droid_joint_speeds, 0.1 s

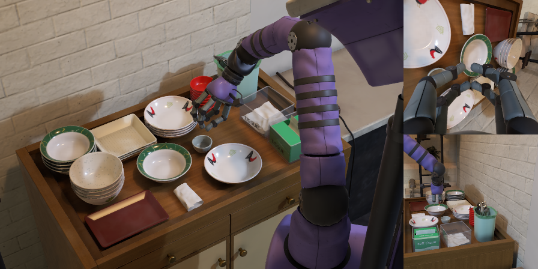R joints 73 34 18 99 33 59 -120, 434 -329 823, 46 42 -78, 57 54 62, 8, tips 18 -16 145, 18 8 143, -18 8 144, -18 -8 144. Torso joints 374. Camera 53 1100 2065, 19 -73 -66, -97 -24 -2

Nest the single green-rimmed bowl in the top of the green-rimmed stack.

[-0.02, 0.25, 0.05, 0.07, 0.12, -0.25, -0.11, 0.88, 0.000, -0.045, 0.024, 0.000, 0.108, 0.039, 0.000, 0.110, 0.039, 0.000, -0.110, 0.039, 0.000]
